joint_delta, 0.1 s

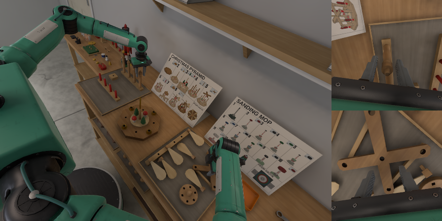R joints 85 61 -96 91 -93 79 -105, 609 -427 56, 1 0 -100, -70 -71 -1, 52. L joints 105 37 -116 79 106 -76 -67, 693 267 136, -1 0 -100, -97 26 1, 38. Torso joints 617. Base. Camera 181 -432 773, 52 42 -74, 74 -65 14

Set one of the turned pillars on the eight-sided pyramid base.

L500501500501500499500462 B500500500
